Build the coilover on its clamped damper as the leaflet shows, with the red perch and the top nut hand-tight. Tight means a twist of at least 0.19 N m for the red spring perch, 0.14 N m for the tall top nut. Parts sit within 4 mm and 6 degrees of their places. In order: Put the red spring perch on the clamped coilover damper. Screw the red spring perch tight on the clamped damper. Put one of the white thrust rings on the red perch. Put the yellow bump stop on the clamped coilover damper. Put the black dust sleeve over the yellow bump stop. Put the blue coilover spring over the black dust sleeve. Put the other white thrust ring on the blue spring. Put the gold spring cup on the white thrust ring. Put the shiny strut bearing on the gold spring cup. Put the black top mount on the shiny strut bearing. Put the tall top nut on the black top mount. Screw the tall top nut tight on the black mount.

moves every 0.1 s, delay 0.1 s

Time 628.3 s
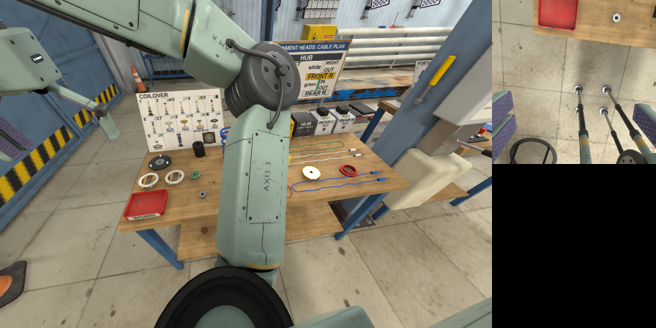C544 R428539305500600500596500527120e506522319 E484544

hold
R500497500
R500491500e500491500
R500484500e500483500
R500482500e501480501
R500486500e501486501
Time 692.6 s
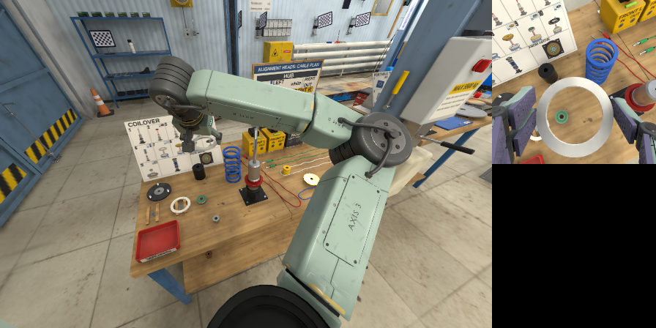C541 R469568365497582557599508493082e555540312 E517541

R550471514
R549472514
R550477514500501500500e522509482
R552484513e522510481
R546497512e521507478
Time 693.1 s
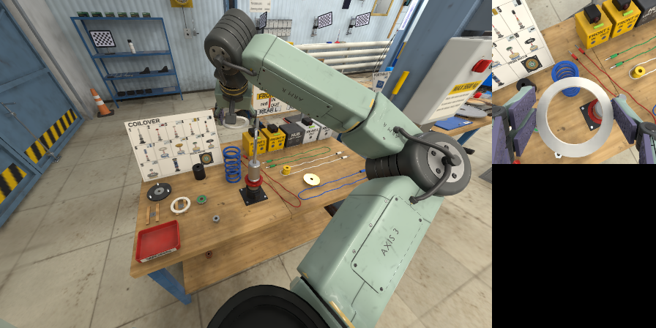C541 R496554371498582557599508492082e568543301 E517541

R537509510501501499500
R522525506
R510536503
R503544501
R501546500
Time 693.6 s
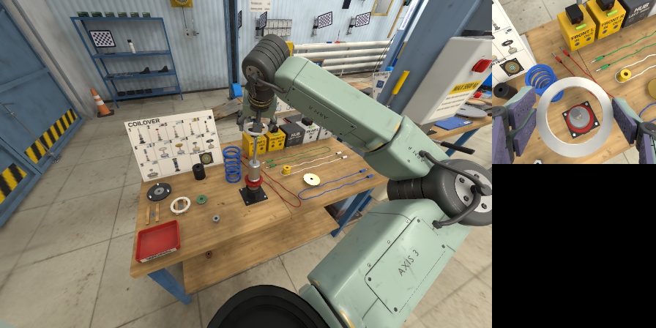C541 R509564375499581558599507491082e577550293 E517541

R500548499
R500547499e508526498
R500544500e507525498
R500541500e505524499
R500531499
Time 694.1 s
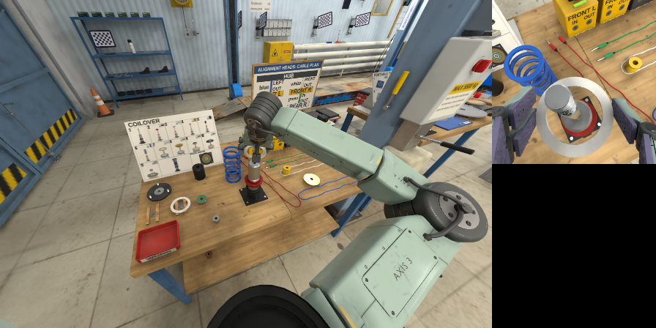C541 R509588375499582558599507491082e582562291 E517541

R500519499
R500509499
R500503500
hold
hold
hold
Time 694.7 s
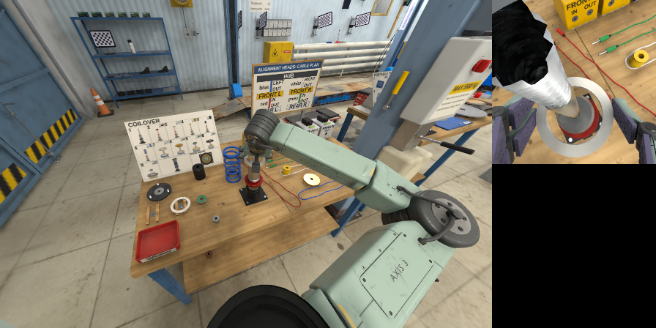C541 R509596375499582558599507491082e583568291 E517541

R500505501
R500512501
R500524501
R500534500
R500542500
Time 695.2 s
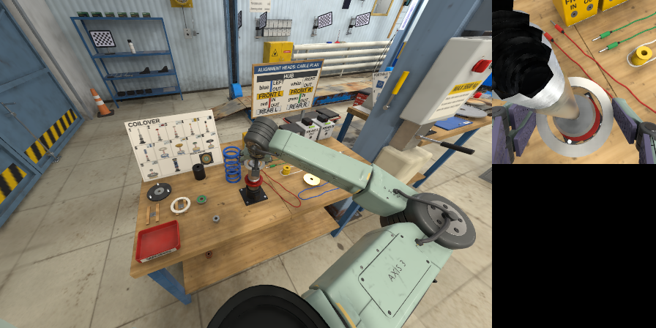C541 R509603375499582558599507491082e583570291 E517541

R500542500
R500534500
R500523499e501517498
R500516499e499513500
R500512500
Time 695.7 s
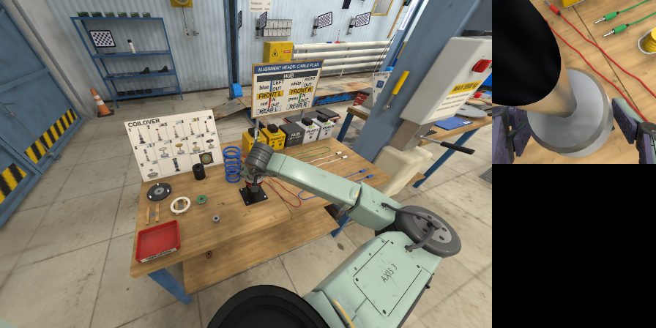C541 R509620375499582558599507491082e584579289 E517541

R500507500
hold
hold
hold
R500500500500500500516
hold
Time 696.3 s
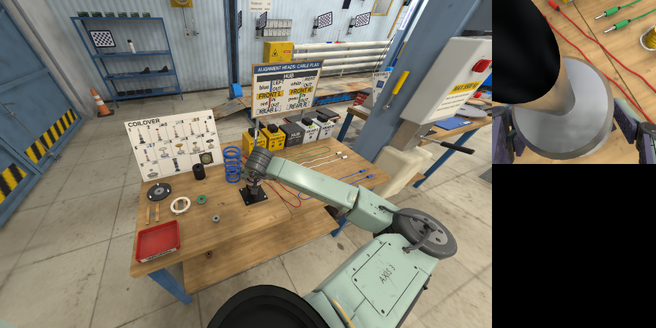C541 R509622375499582558599507491082e584582289 E517541

hold
hold
hold
hold
R500500499
R500498495
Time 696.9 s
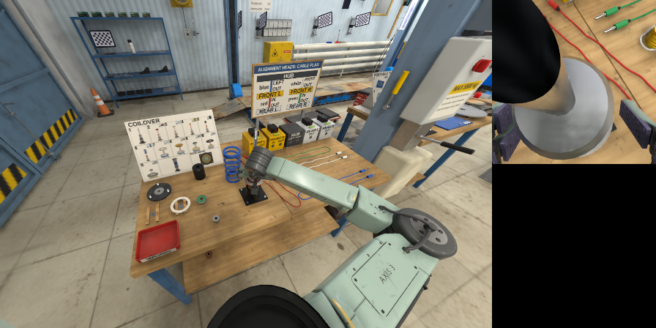C541 R509622375499582558599507491099e584582289 E517541

R500495488
R499491476
R500488467
R510487465499501500500
R523488469499502499500
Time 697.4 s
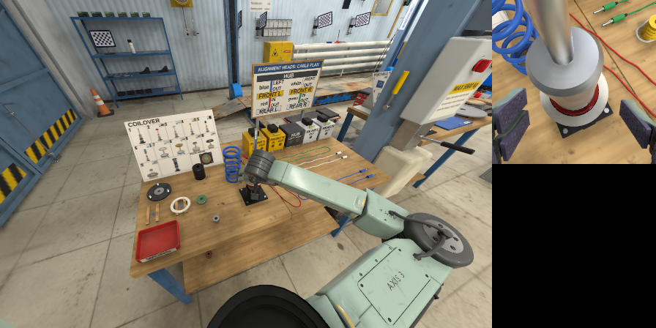C541 R509619366499581558599507491099e587580284 E517541

R537490476499503499500e516502456
R545494485500503499460e514504451
R548498500499503499460e510504460
R544501516499503498460e504501480
R537510532499504498500e500504501
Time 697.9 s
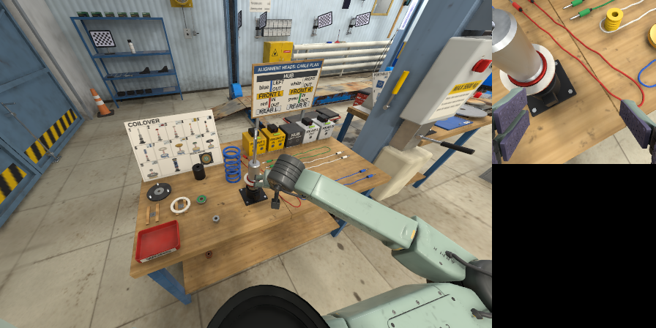C541 R528615356503582558599506487099e593580263 E517541

R532514544500504498500e496506517
R525518549501504498464
R521520551501504498500
R519520551500504498500
R519520552500504498500
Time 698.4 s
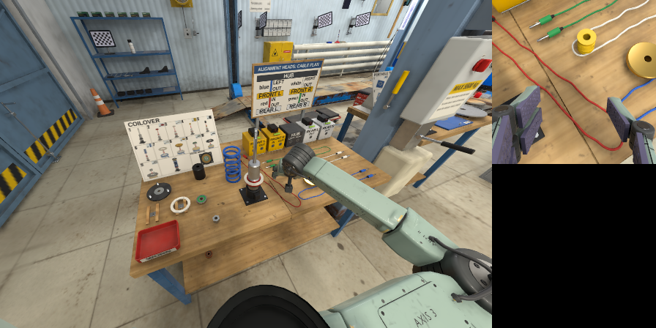C541 R543622377509582556598503480069e592582271 E517541

R517519547501504498500e487510531
R514516539501503498500
R510511528
R506507519501501499500
R502503509
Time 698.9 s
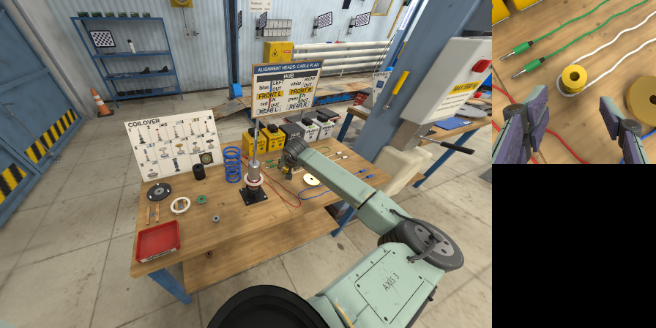C541 R552631399514582555597500475058e586585285 E517541

hold
hold
hold
R500504503
R501509506
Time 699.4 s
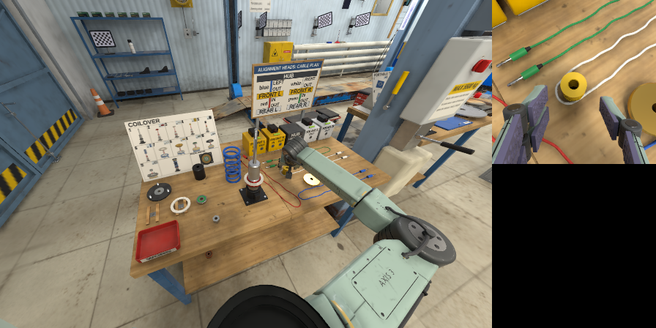C541 R553632401515582555597500474058e585586287 E517541

R502516511
R503521515
R504524517
R504524516
R503518512
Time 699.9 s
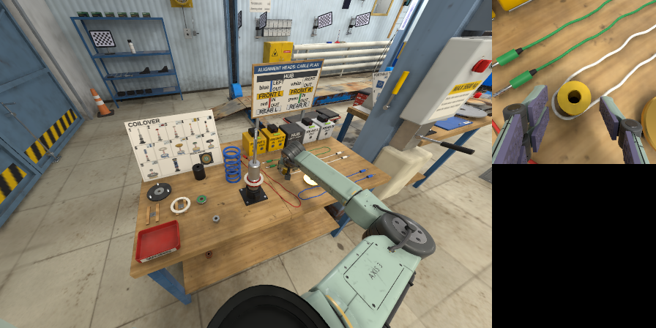C541 R554641408515582555597500474058e582589291 E517541

R502512508
R501505504
R500502501
hold
R500500500500500500468
hold
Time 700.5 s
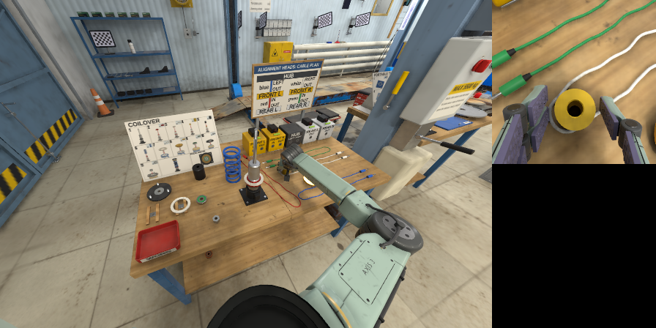C541 R555646411515582555597500474058e580592293 E517541

hold
hold
hold
hold
hold
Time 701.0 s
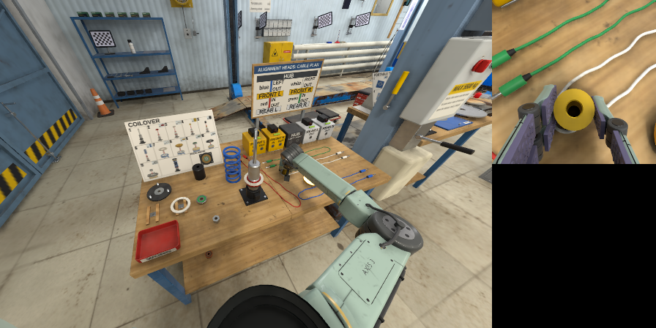C541 R555646411515582555597500474038e580592293 E517541

hold
R500499500
R500495500
R500487499
R499475499e502491499
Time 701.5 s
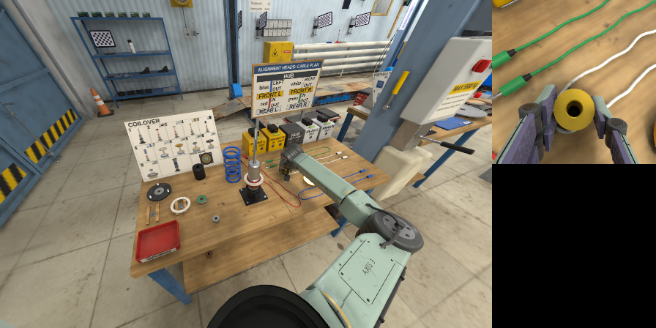C541 R555645411515582555597500474038e580591293 E517541

R497465497
R493455494
R490450491
R486448489
R484447487
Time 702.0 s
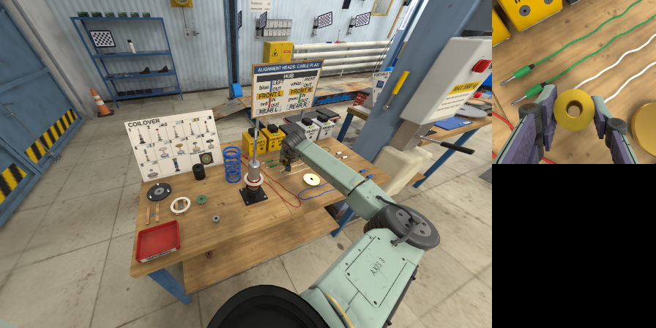C541 R552626408515582556597500474037e582582293 E517541

R484447487e500474499
R484446487e498476501
R483446486
R482447486
R479448484
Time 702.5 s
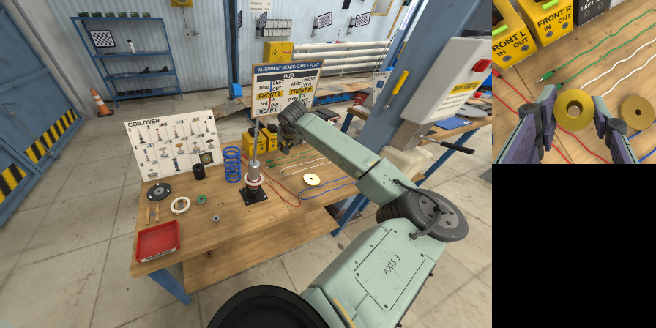C541 R544599401515582556597500474037e582568292 E517541

R478450484
R476452483
R474453481
R472454479500499500500e489474503
R471457479e488476504
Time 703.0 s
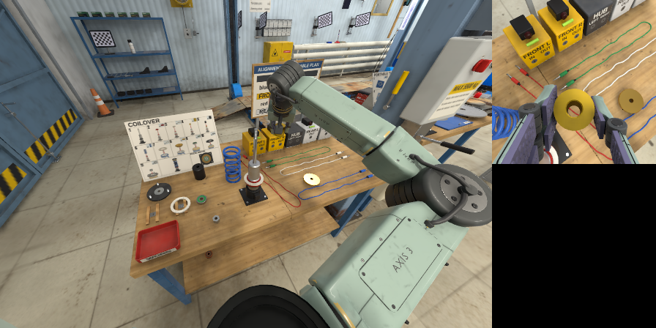C541 R532573393515582556597500474037e578552293 E517541

R470458479e486475504
R469459478
R470468478
R473480478
R477496480
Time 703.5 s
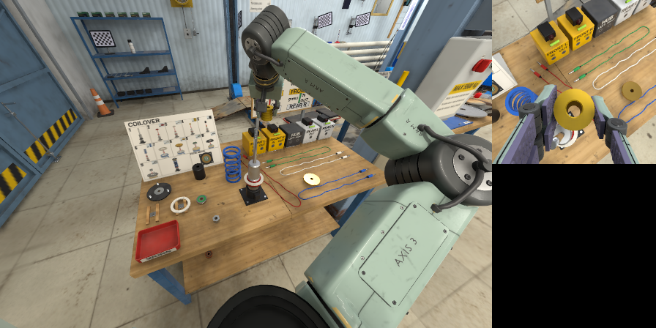C541 R517552381514582556597500475037e571539294 E517541

R482508484
R489515490
R495514496
R499508500
hold
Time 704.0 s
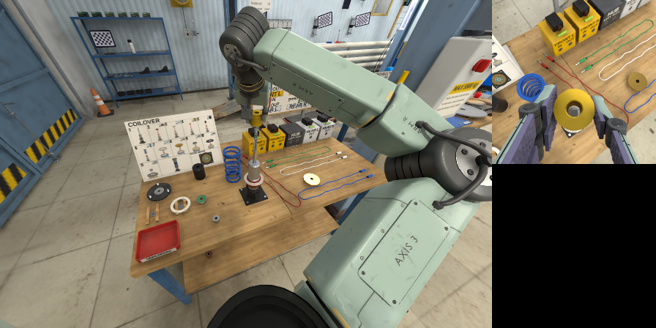C541 R509554374515582556597500475037e570538294 E517541

R500500500
hold
R500501500
R501504500
R501507499
R501510499
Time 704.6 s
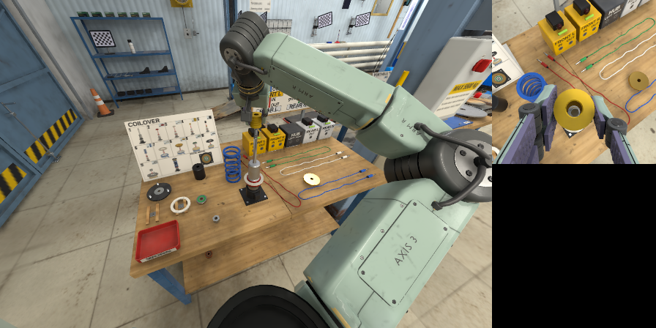C541 R509556374514582556597500475037e571538294 E517541

R500513500
R500518500
R500523500
R500530500e508517502
R500537500
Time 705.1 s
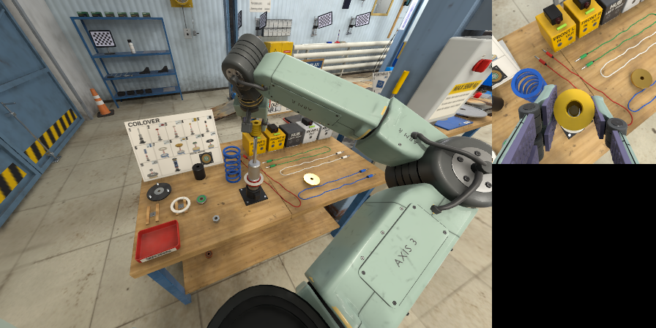C541 R509564374514582556597500475038e573542294 E517541

R500540500
R500540500
R500541499
R500538500499499501500
R500531500e505518501
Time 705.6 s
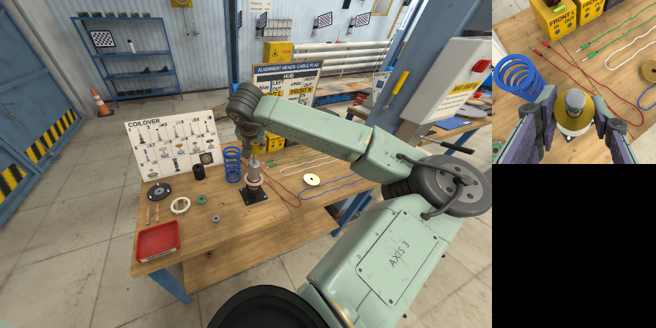C541 R509584374515582556597500475038e576551295 E517541

R500522499
R500516499
R500511500
R500506500
hold
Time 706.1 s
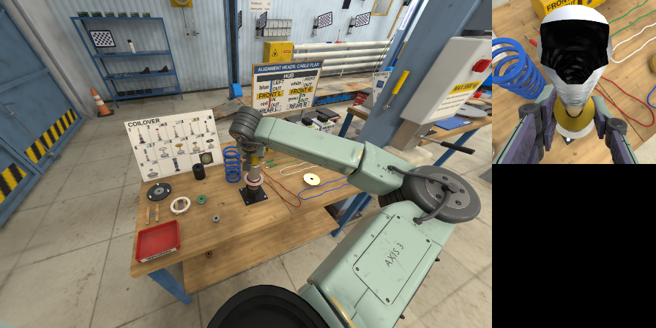C541 R509595374514582555597500476037e578557295 E517541

R500501500500500500500
hold
R500501500500500500520
hold
hold
hold
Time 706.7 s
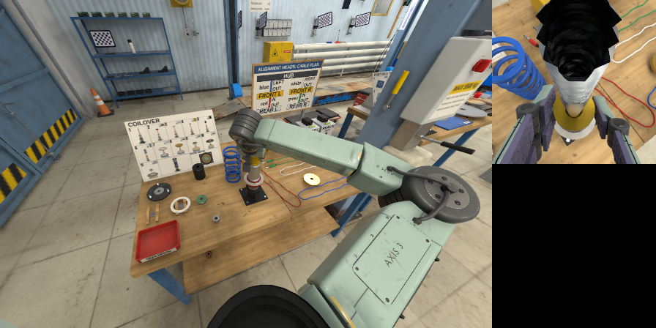C541 R509596374514582556597500476044e578557295 E517541

hold
hold
R500500499
R499498495
R497496488
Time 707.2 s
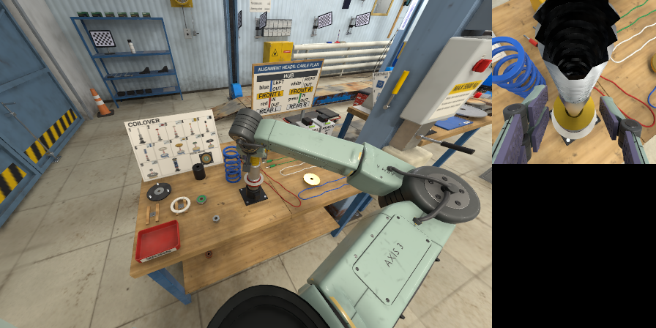C541 R509596374514582556597500476058e578557295 E517541

R495491478
R492489470
R486491470
R480496477500500500517e492493508
R469505489499501500500e483494523
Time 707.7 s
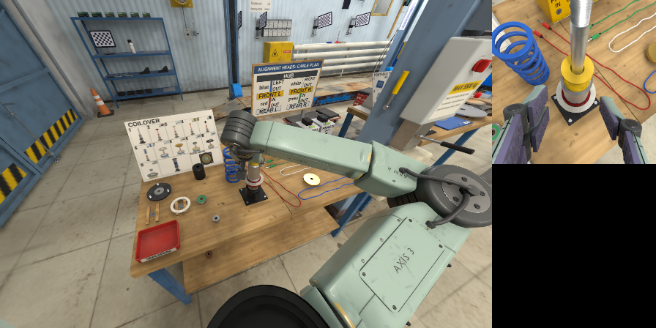C541 R504592361514582556597500476058e579554292 E517541

R459513501e472494535
R453519512e463496542
R452522520e459501543
R453523523e458504540
R453523524e457507536
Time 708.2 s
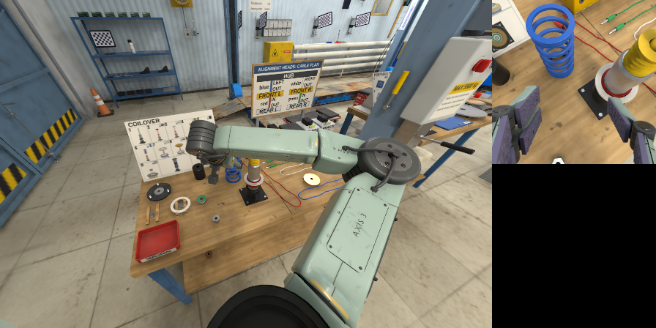C541 R482600366515582555597500475075e564552310 E517541

R454523525e457510532
R455524527e456512529
R457524528e457513525
R457524529e457515522
R457524530e455518520
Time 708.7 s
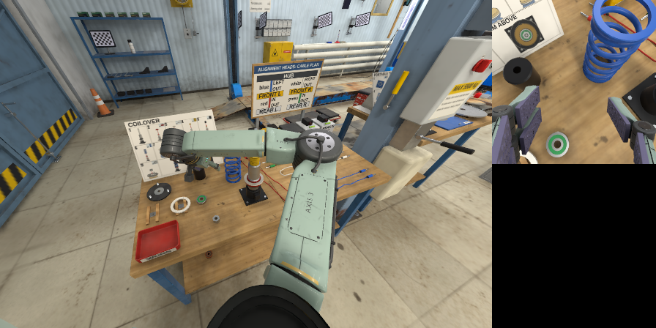C541 R459612380515582555597499475075e541556327 E517541

R459524530
R462523528501500501500
R468519524
R478513516
R487508510
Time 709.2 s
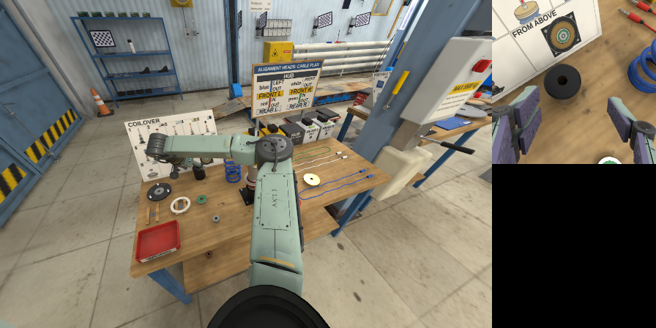C541 R440623393515582555597500474075e519564335 E517541

R494504506
hold
hold
hold
R501504503
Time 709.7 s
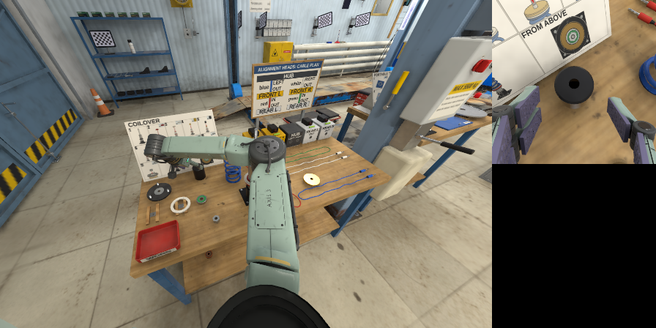C541 R437625395514582555597500474075e515566335 E517541

R502509506
R503516511
R504521515
R505525516
R505524516
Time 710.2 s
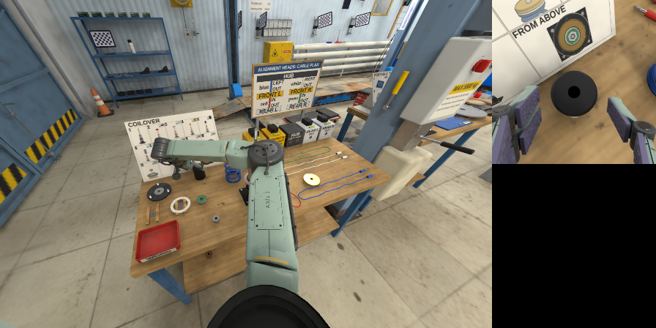C541 R439632401515582555597500474075e514569336 E517541

R503518512
R502512508
hold
R500502501
hold
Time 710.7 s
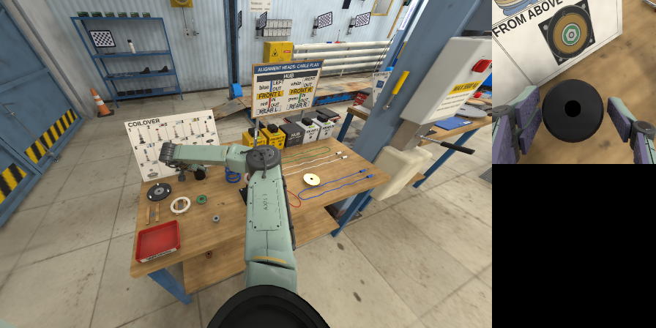C541 R440639405514582555597500474075e513574336 E517541

R500500500500500500468
hold
hold
hold
hold
hold
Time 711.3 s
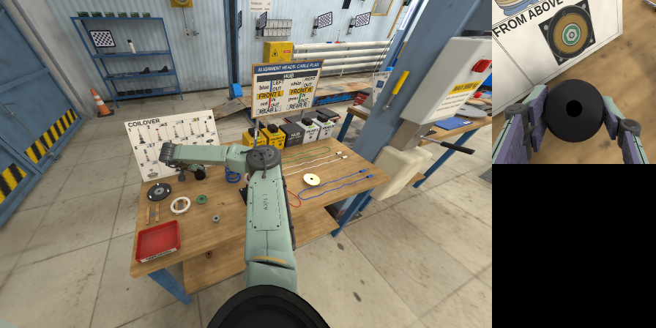C541 R440639405514582555597500474057e513574336 E517541

hold
hold
R500497500
R500492500
R501482500
